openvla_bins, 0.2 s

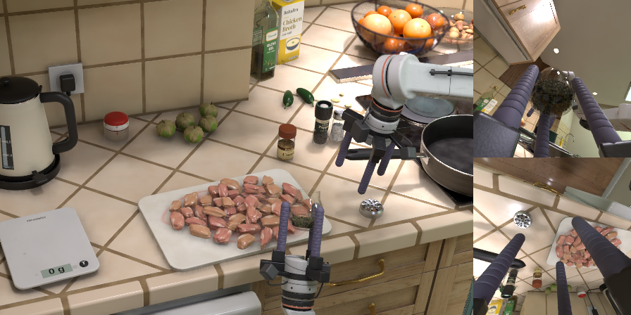R 264 34 1673, -20 79 59, -8 58 -81, 90. L 134 100 1507, 10 -99 -4, 49 8 -87, 66. Camera 1102, 5 -83 -56

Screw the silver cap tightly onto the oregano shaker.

148 135 154 139 115 110 198 128 128 128 128 128 128 124
